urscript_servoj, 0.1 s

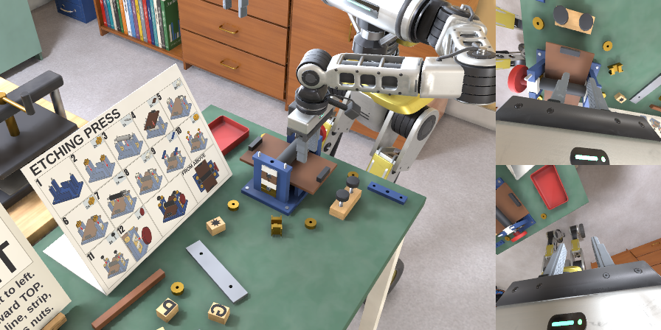R joints 134 55 -101 119 -56 100 -115, 323 -209 1142, 0 0 -100, -1 -100 0, 48. L joints 108 41 -107 105 -78 82 -14, 431 160 983, 0 0 -100, 97 25 0, 34. Torso joints 407. Base. Camera 1111 743 1761, -48 -55 -68, -75 66 0
servoj([2.3377, 0.9654, -1.7605, 2.0716, -0.9723, 1.7526, -2.0132]) # right
rq_move(143) # right
servoj([1.8781, 0.7089, -1.8601, 1.8325, -1.3639, 1.4343, -0.2451]) # left
rq_move(176) # left
set_torso([0.407])
set_base([0.000, 0.000, 0.0000])

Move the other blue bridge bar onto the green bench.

servoj([1.8441, 0.5584, -1.8330, 1.6254, -1.3455, 1.4452, -0.2988]) # left
set_base([0.000, 0.000, -0.0003])
